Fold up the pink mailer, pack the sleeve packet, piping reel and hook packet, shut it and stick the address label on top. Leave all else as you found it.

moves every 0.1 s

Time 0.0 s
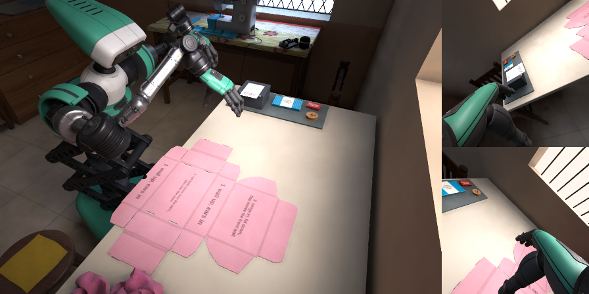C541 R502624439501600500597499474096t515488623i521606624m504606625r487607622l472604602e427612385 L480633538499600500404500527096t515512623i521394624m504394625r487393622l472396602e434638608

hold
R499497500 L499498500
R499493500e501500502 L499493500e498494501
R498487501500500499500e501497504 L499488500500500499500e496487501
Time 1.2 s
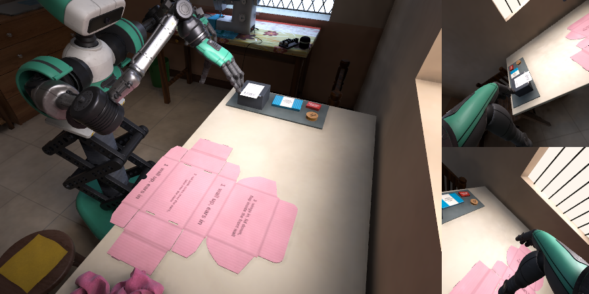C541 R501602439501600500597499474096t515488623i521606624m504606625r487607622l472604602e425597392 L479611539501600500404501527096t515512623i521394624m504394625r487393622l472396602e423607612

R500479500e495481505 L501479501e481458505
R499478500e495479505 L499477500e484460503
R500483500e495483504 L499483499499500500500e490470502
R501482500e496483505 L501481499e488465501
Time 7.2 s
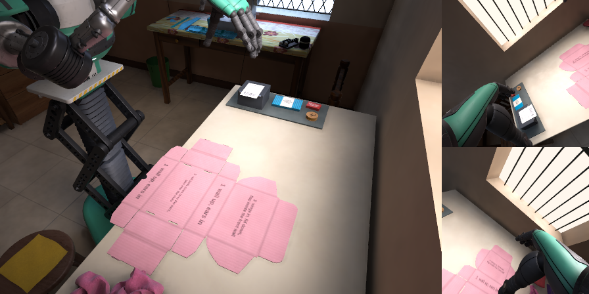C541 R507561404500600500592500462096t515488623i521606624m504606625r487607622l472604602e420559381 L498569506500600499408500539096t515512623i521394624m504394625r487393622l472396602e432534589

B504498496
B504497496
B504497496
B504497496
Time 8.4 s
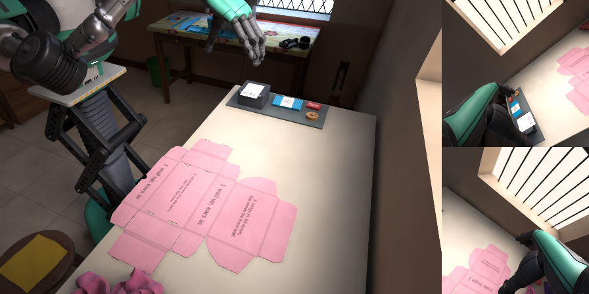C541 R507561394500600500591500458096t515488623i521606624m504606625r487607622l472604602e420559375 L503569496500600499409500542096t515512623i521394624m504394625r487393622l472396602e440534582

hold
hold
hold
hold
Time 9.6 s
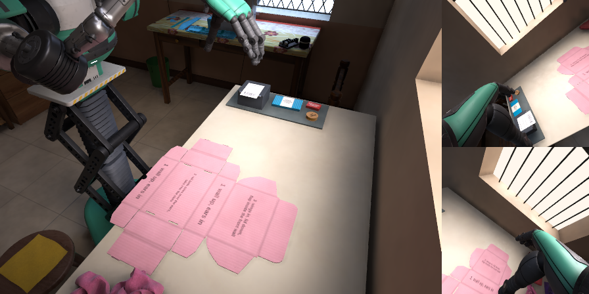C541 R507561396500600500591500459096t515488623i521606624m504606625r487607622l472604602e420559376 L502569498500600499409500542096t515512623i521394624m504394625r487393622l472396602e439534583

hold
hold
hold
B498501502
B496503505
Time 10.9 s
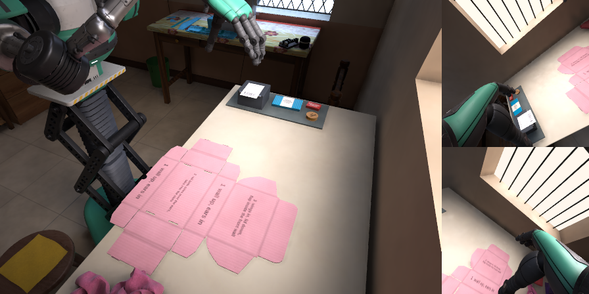C541 R507561397500600500591500459096t515488623i521606624m504606625r487607622l472604602e420559377 L501569499500600499409500541096t515512623i523394624m506394625r489456593l477449599e438534584

Lr501504474
Ll500499483
Ll501500498
Lr500500499l501500498
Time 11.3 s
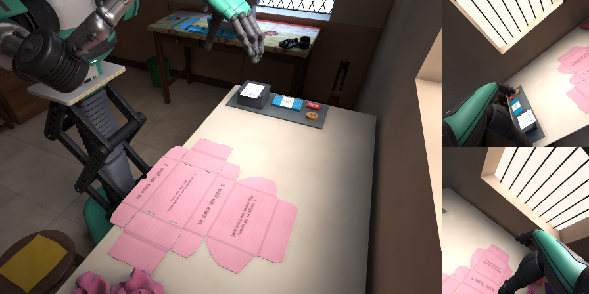C541 R507561398500600500591500460096t515488623i521606624m504606625r487607622l472604602e420559377 L501569500500600499409500541096t515512623i523394624m506394625r490460567l479462561e438534584

Ri501500500r500492501l500499501
Ri502500500m501500500r500462496l502480507
Rm502500500r502438471l505448498
Ri502500500m502500500r502448450l507438471
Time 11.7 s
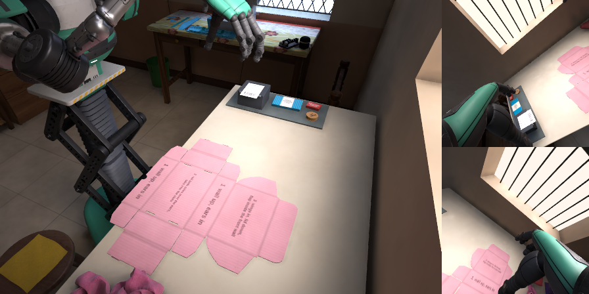C541 R507561398500600500591500460096t515488623i523605624m505606625r487565615l474578609e420559377 L501569500500600499409500541096t515512623i523394624m506394625r490460566l479461560e438534584

Rr503475452l505460452
hold
Rl500501483
Rl501500498
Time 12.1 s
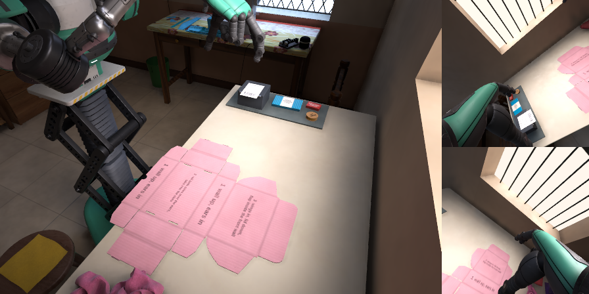C541 R507561398500600500591500460096t515488623i524605624m506606625r490540567l478538562e420559377 L501569500500600499409500541096t515512623i523394624m506394625r490460566l479461560e438534584

Rr500501499l501500498
R500503500501499500500
R500507500501498500500
R500513501502496501500e499513499
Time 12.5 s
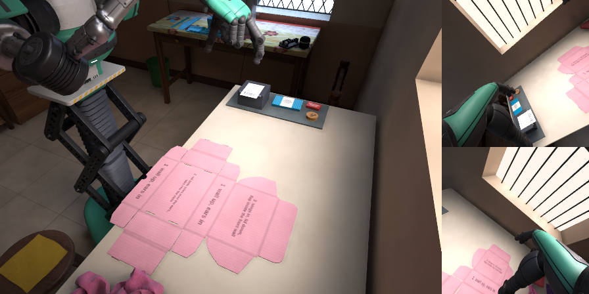C541 R507563398500600501592500462096t515488623i524605624m506606625r490540566l479539560e419560377 L501569500500600499409500541096t515512623i523394624m506394625r490460566l479461560e438534584

R501518501504495501500e499519500
R501523501505494500500e497525499
R500527501505493500500e494527497
R498532500506492500500e492531497
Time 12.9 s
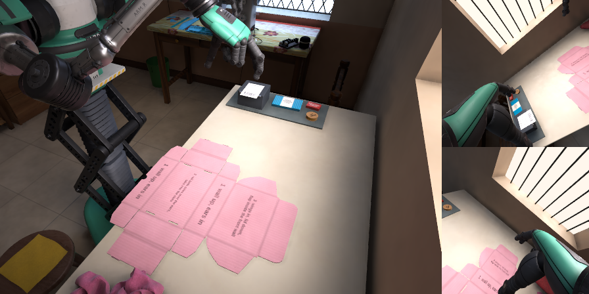C541 R507573399499600508596503471096t515488623i524605624m506606625r490540566l479539560e418570376 L501569500500600499409500541096t515512623i523394624m506394625r490460566l479461560e438534584

R496535498507492499500e490535498
R495537496507492499500e486539499
R493540494507492498500e483541501
R490542492507493497500e479542501
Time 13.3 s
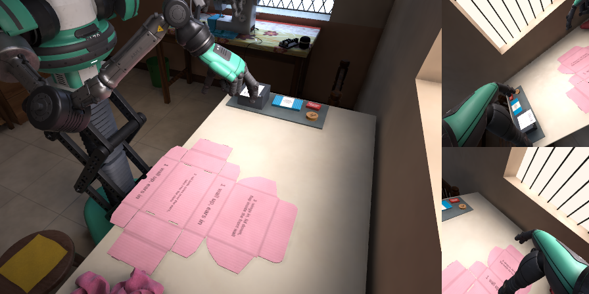C541 R505590397500598519598503483096t515488623i524605624m506606625r490540566l479539560e413586376 L501569500500600499409500541096t515512623i523394624m506394625r490460566l479461560e438534584

R487544488507494497500e474542502
R484546485506496497500e471543504
R481546482505497496500e467541506
R477547479503498496500e463539507
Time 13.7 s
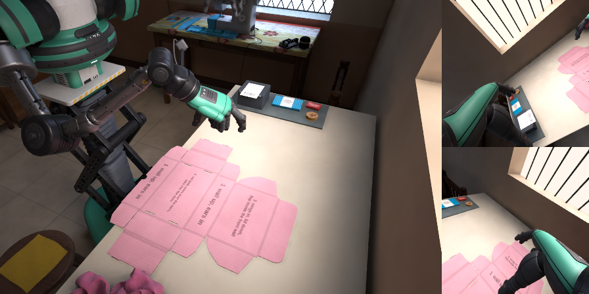C541 R498609390505596527599498489096t515488623i524605624m506606625r490540566l479539560e400604378 L501569500500600499409500541096t515512623i523394624m506394625r490460566l479461560e438534584

R473546476502500496500e459535508
R468546474501501496500e456532509
R465544473499502497500e455528510
R462543472497502498500e455523511
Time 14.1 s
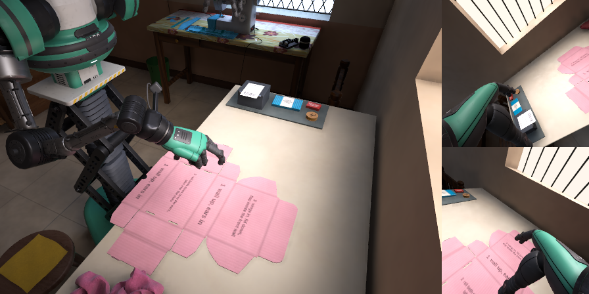C541 R484629379511596526599492487096t515488623i524605624m506606625r490540566l479539560e382618382 L501569500500600499409500541096t515512623i523394624m506394625r490460566l479461560e438534584

R460540472495502499500e455518511
R458535472494503499500e455514511
R458532474493503500500e457510511
R459528475492502501500e460506510
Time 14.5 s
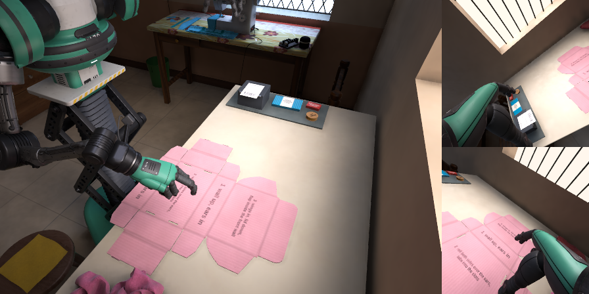C541 R466644367513598516598490484096t515488623i524605624m506606625r490540566l479539560e362625387 L501569500500600499409500541096t515512623i523394624m506394625r490460566l479461560e438534584

R460523477492502501500e463502509
R462519480492502502500e466500508
R466515483493501502500e471499507
R471512485493500502500e476498506
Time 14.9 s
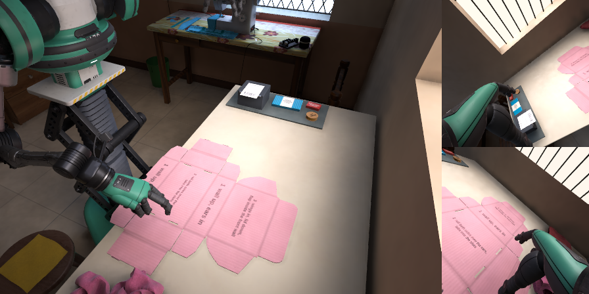C541 R450652358511599505598490483096t515488623i524605624m506606625r490540566l479539560e347625391 L501569500500600499409500541096t515512623i523394624m506394625r490460566l479461560e438534584

R476509488494500502500
R482506490495501502500
R487504494
R493502497499500501500
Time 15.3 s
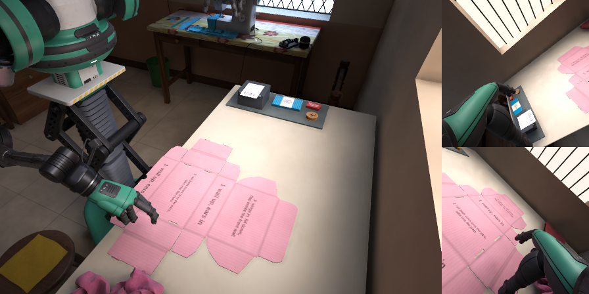C541 R442654355509600499598491483096t515488623i524605624m506606625r490540566l479539560e340624393 L501569500500600499409500541096t515512623i523394624m506394625r490460566l479461560e438534584

hold
R500499499
hold
hold
hold
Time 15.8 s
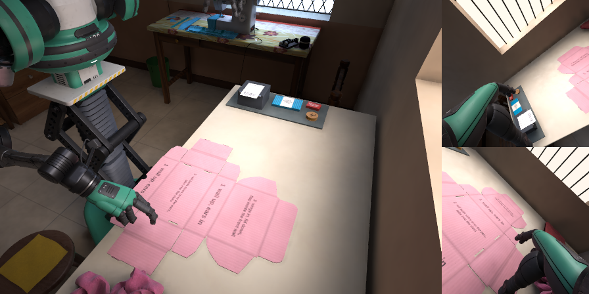C541 R442654354508600499598491483096t515488623i524605624m506606625r490540566l479539560e340624392 L501569500500600499409500541096t515512623i523394624m506394625r490460566l479461560e438534584

L500503501500499501500
L501509503499498504500
L503518505498496507500e506512502
L504527508497493510500e509520503
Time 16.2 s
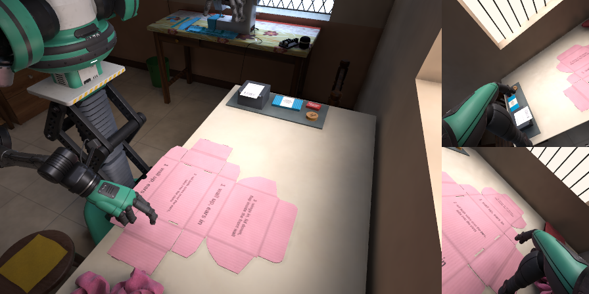C541 R442654354508600499598491483096t515488623i524605624m506606625r490540566l479539560e340624392 L501575501492600497407494537096t515512623i523394624m506394625r490460566l479461560e439536585

L504536511497491512500e509527505
L505542512496491513500e509532504
L507545513496491512500e508538504
L511546513497492509500e507542503
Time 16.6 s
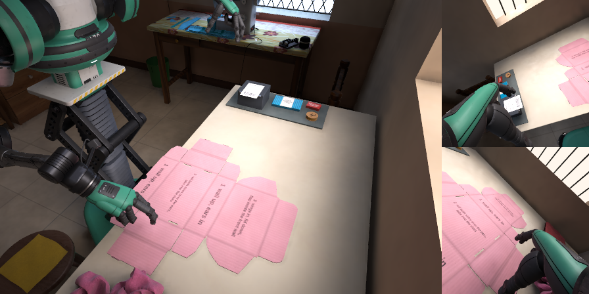C541 R442654354508600499598491483096t515488623i524605624m506606625r490540566l479539560e340624392 L503593506475596490406478526096t515512623i523394624m506394625r490460566l479461560e443550586

R500500500 L514546512497493506500e505545501
L516547509498495503500e503550498
L518548503499497500500e504553493
L518549495499499498500e505553487
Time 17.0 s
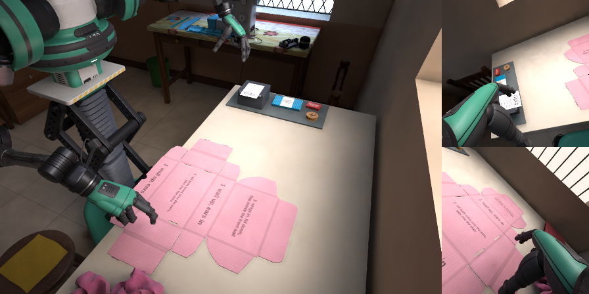C541 R442654354509600499598491483096t515488623i524605624m506606625r490540566l479539560e340623393 L510613508472595485405475520096t515512623i523394624m506394625r490460566l479461560e445571585

L514553487500501498500e505556481
L511552479501502497500e505554475
L506552469502504497500e505552469
L502549460503505497500e505549464
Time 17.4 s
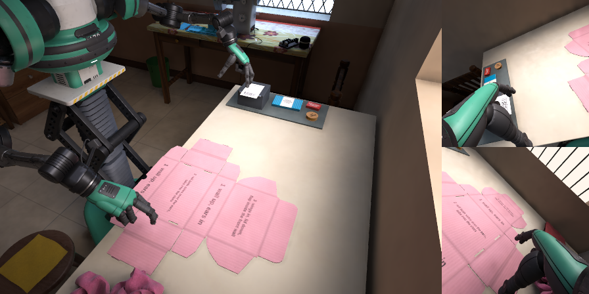C541 R442654354508600499598492483096t515488623i524605624m506606625r490540566l479539560e340624393 L514636498474596487406477524096t515512623i523394624m506394625r490460566l479461560e446594575

L498544453503507496500e504544460
L494538446503508495500e503539457
L491531442503510494500e502534455
L488523440503510493500e501529454
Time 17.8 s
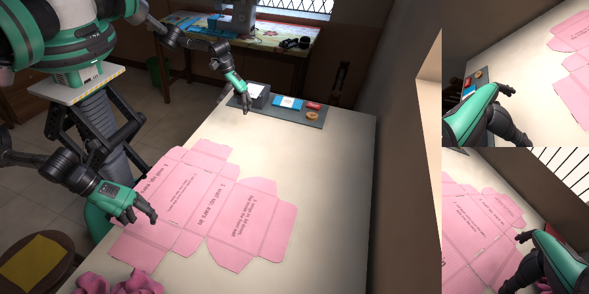C541 R442654354508600499598492483096t515488623i524605624m506606625r490540566l479539560e340624392 L511652475478597495408482535096t515512623i523394624m506394625r490460566l479461560e448611556

L487515440503510493500e500523455
L486509443503510493500e500518458
L485505447502510493500e499514462
L485501453502508493500e498511467
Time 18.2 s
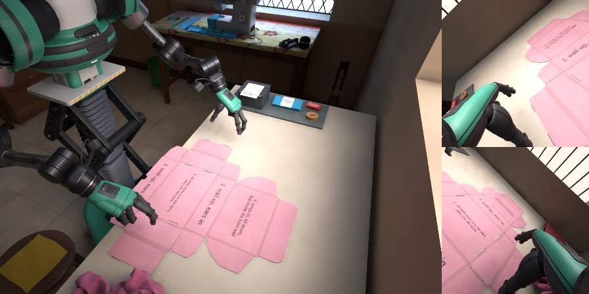C541 R442654354508600499598492483096t515488623i524605624m506606625r490540566l479539560e340624393 L505656451488599501413489547096t515512623i523394624m506394625r490460566l479461560e448620538

L487498460501507494500e498507472
L489497469501506495500e498505478
L492497477500504496500e498503484
L495497486500502497500e498502490
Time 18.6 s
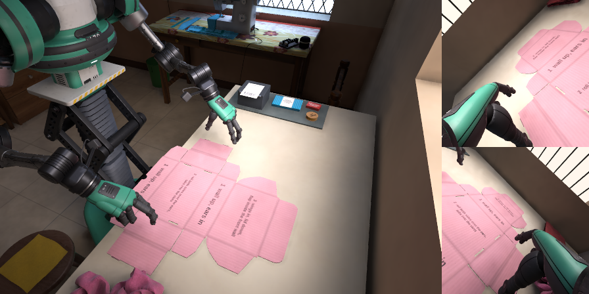C541 R442654354508600499598492483096t515488623i524605624m506606625r490540566l479539560e340624392 L501655439495600503416494553096t515512623i523394624m506394625r490460566l479461560e447622528

L498498494
L499500499500501500500
L500500501
hold
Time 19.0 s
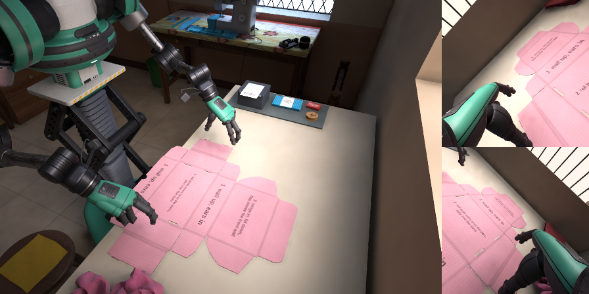C541 R442654354508600499598491483096t515488623i524605624m506606625r490540566l479539560e340624392 L500654438495600503416495554096t515512623i523394624m506394625r490460566l479461560e447622527

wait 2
R500501500 L500501500
R500507500e494500492 L500507500e493512495
R499515500e490502484 L500515500e488524491
R499520500e489506481 L499520500e488530490
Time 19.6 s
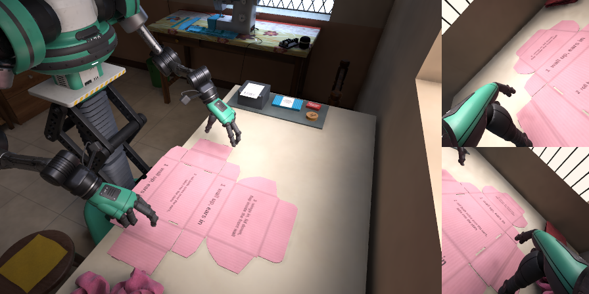C541 R442658354508600499598492483096t515488623i524605624m506606625r490540566l479539560e338624389 L500658439495600503416494554096t515512623i523394624m506394625r490460566l479461560e444627525

R500515500500500500500e491504483 L500515499e490526491
R500507500e493498484 L500508500e491518491
Re495494489 L500500500e493507494
hold
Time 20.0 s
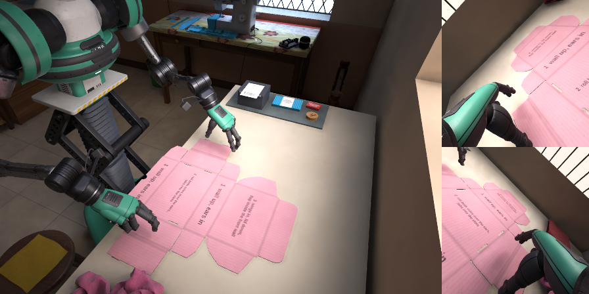C541 R442662354508600499598492483096t515488623i524605624m506606625r490540566l479539560e335624383 L500662438495600503416495554096t515512623i523394624m506394625r490460566l479461560e440635522

hold
R500501500
hold
R499509498 L498510499
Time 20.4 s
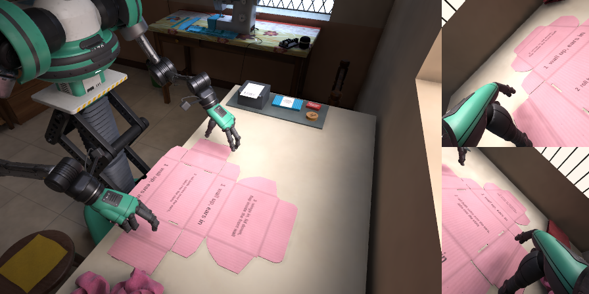C541 R442662354508600499598492483096t515488623i524605624m506606625r490540566l479539560e335624383 L500662438495600503416495554096t515512623i523394624m506394625r490460566l479461560e440635521

R497522495 L495524497
R496527495 L495529496
R498522498 L497523498
R500513500 L499514500
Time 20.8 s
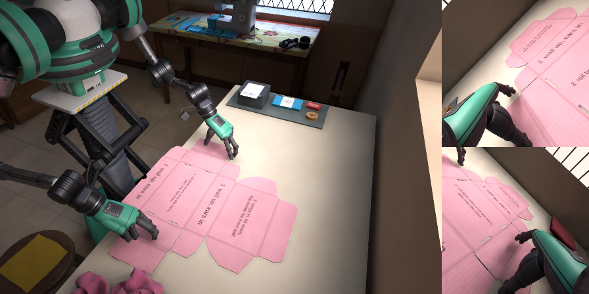C541 R441671353508600499598492483096t515488623i524605624m506606625r490540566l479539560e334625385 L498672437495600503416494554096t515512623i523394624m506394625r490460566l479461560e437636522

hold
R500501500
hold
Lm501499501
hold
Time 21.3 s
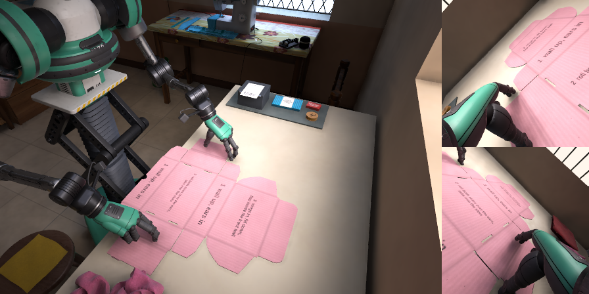C541 R441672353508600499598492483096t515488623i524605624m506606625r490540566l479539560e335625385 L499672437497600502416496554096t515512623i523394624m506394625r490460566l479461560e436636522

hold
R501503500
R501505500 L500504500
hold
R500504500
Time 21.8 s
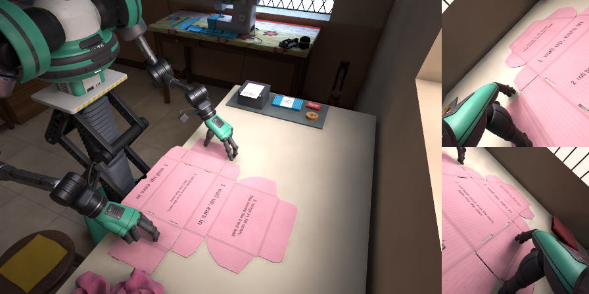C541 R441673353508600499598492483096t515487623i524605624m506606625r490540566l479539560e335625385 L499672437497600502416497554096t515512623i523394624m506394625r490460566l479461560e436636522

hold
Rt501502501 Lm501498500
R501503500 L499504500
R506502502 L494503498
R511501505 L491502497e502499502
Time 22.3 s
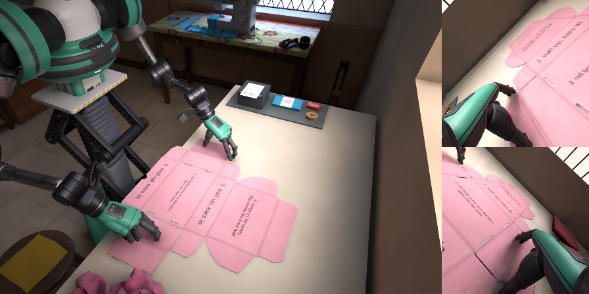C541 R443673353507600499598492483096t514486622i524605624m506606625r490540566l479539560e336626385 L497673437497600502416496554096t515512623i523394624m506391625r490460566l479461560e436636522

R512501511 L496502504e504498508
R510501517t502504502 L504501515m501502501
R510501524 L509501523m499504501
R512501528500501499500t503505502 L512501527501500501500
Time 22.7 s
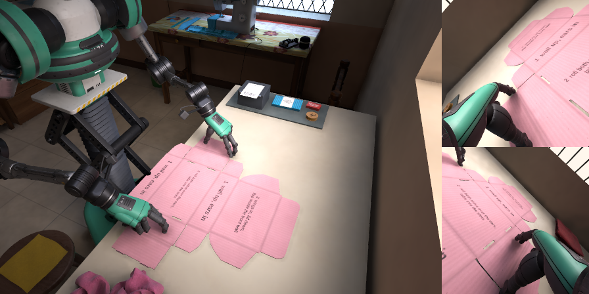C541 R447673361508600499598492483096t513486622i524605624m506606625r490540566l479539560e339628387 L499672443497600502416496554096t515512623i523394624m508391625r490460566l479461560e437636527

R514501530t504505502 L514502530m498504501
R514501532 L514502531i501500500m498504501
R513501531500500499500t505504502 L514502531
R513501529 L513502529
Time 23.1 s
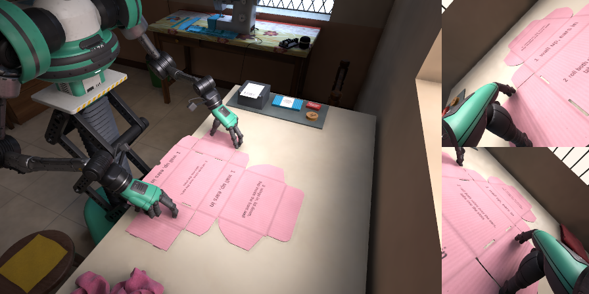C541 R453673373508600498598492483096t514488623i524605624m506606625r490540566l479539560e342632392 L505673455497600502416496555096t515512623i524394624m507393625r490460566l479461560e437634536

R511502525 L511501525
R509502520 L508501519
R505501511t504503501 L505502511
R502502505t505503501 Li500501500m499502500
